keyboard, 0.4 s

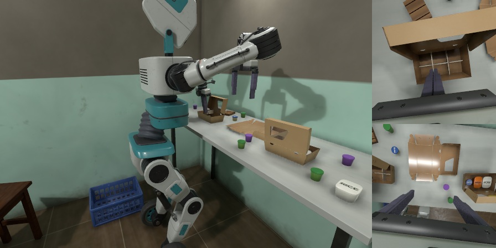R 291 156 959, 0 100 0, 41 0 -91, 128. L 136 328 1296, 14 99 8, 44 1 -90, 1. Base. Camera 390, 0 31 95, 100 1 0

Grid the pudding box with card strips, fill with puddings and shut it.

L> f15 x1
